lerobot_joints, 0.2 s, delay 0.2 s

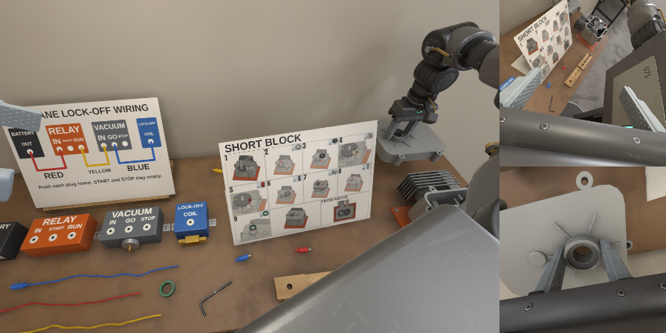R joints 93 73 -109 55 -77 10 94, 414 -728 144, 0 1 -100, 35 94 1, 48. L joints 96 39 -38 132 -65 35 -46, 332 67 544, -13 -81 -57, -96 -3 26, 110. Torso joints 792. Base. Camera 119 -37 683, 57 -30 -77, -47 -88 0
{"right_j1.pos": 93.0, "right_j2.pos": 72.6, "right_j3.pos": -108.7, "right_j4.pos": 54.9, "right_j5.pos": -77.4, "right_j6.pos": 10.1, "right_j7.pos": 93.8, "right_grip.pos": 43, "left_j1.pos": 96.1, "left_j2.pos": 38.8, "left_j3.pos": -38.1, "left_j4.pos": 131.7, "left_j5.pos": -64.5, "left_j6.pos": 34.6, "left_j7.pos": -46.4, "left_grip.pos": 100, "t1.pos": 791.6, "forward.pos": 0.0, "left.pos": 0.0, "turn_left.pos": 0.0}

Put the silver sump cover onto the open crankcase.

{"right_j1.pos": 93.9, "right_j2.pos": 73.3, "right_j3.pos": -108.0, "right_j4.pos": 57.5, "right_j5.pos": -78.5, "right_j6.pos": 8.7, "right_j7.pos": 95.3, "right_grip.pos": 34, "left_j1.pos": 96.0, "left_j2.pos": 39.0, "left_j3.pos": -38.0, "left_j4.pos": 131.9, "left_j5.pos": -64.4, "left_j6.pos": 34.6, "left_j7.pos": -46.3, "left_grip.pos": 100, "t1.pos": 791.8, "forward.pos": 0.2, "left.pos": 0.0, "turn_left.pos": 0.0}
